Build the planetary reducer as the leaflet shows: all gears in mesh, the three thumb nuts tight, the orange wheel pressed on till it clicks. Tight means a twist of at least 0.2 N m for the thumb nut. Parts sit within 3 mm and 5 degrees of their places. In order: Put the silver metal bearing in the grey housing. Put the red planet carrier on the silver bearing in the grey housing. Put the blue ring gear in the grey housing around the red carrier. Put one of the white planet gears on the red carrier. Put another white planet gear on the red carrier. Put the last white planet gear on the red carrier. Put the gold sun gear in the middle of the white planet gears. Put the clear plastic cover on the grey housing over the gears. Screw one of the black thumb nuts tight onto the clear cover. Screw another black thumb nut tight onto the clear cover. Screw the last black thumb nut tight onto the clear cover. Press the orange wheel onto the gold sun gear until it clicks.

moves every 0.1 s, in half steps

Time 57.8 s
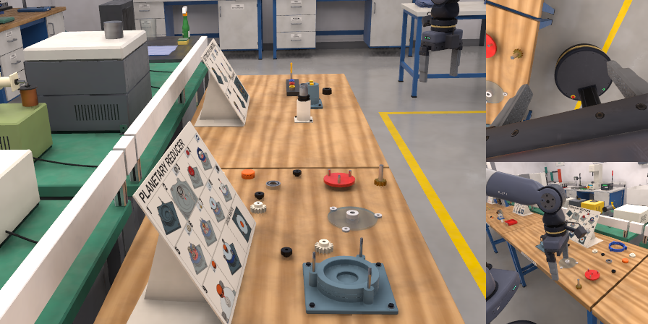C522 R629599646500600500585500553110e676508583

hold
R501494498
R501480498e500482500
R502464501e500464500
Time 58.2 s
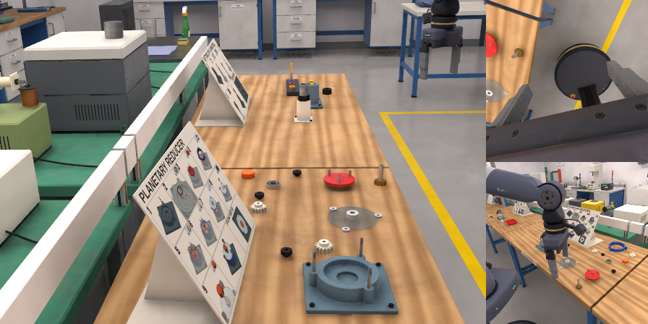C522 R629597646500600500585500553110e676507583

R502452501e500456500
R503448499e502458497
R501456498e501460498
R500462500e499460502
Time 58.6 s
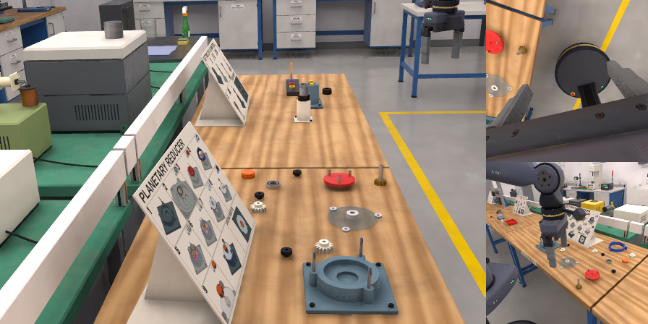C522 R629585646500600500585500553110e676498583

R502470501e498460503
Re498474503
R503498499
hold
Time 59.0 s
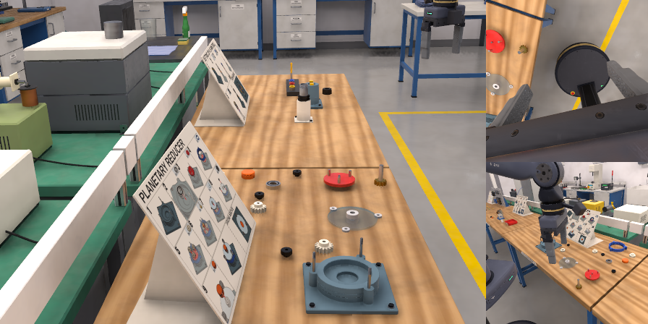C522 R629583646500600500585500553110e676492583

hold
hold
hold
B502501504
B505502513
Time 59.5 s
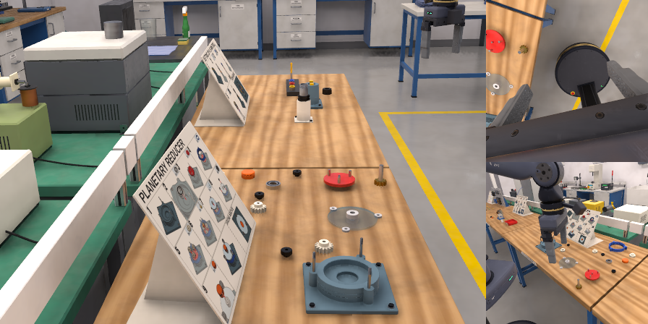C522 R629582646500600500584500554110e676492583

B509504522
B513505531
B517507540
B520509549
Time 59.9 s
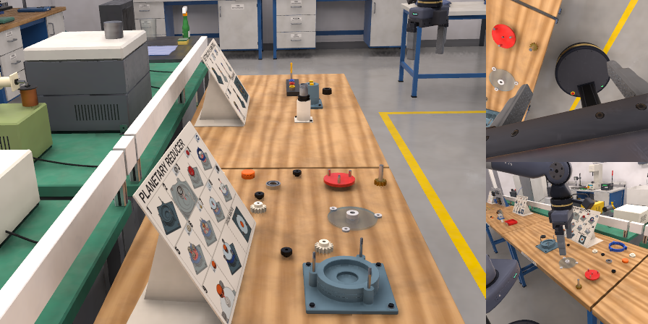C522 R616582642500600500579500561110e668492585

B522510556
B525511563
B527512568
B529513573
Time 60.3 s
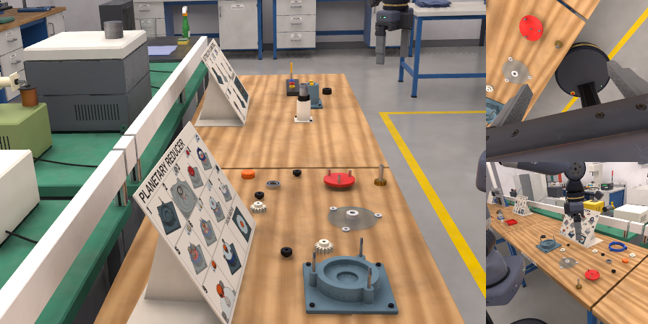C522 R590582632500600500566500575110e652492585

B530514576
B531515578
B532515580
B532515580
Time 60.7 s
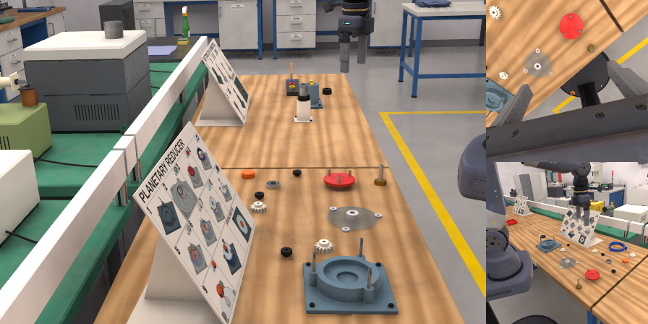C522 R561583611500600500546500589110e633492580

B531515578
B530514575
B529513572
B527512567
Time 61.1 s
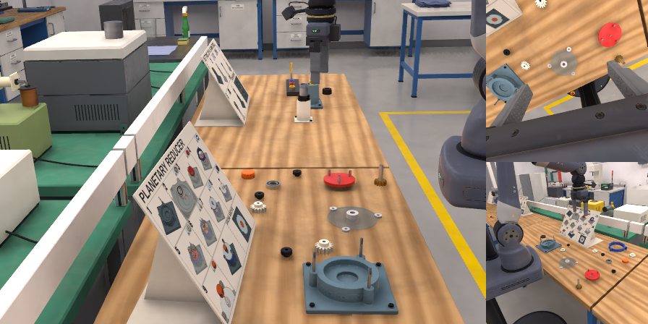C522 R538583585500600500525500597110e615492572

B524511561
B522510555
B519509547
B516507539
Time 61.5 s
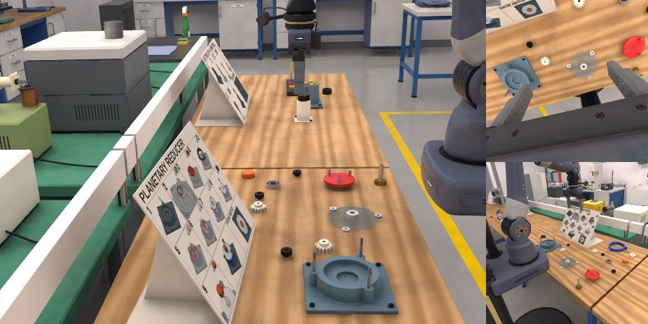C522 R526583563500600500508500600110e604492563

B512505529
B508503520
B504502510
hold
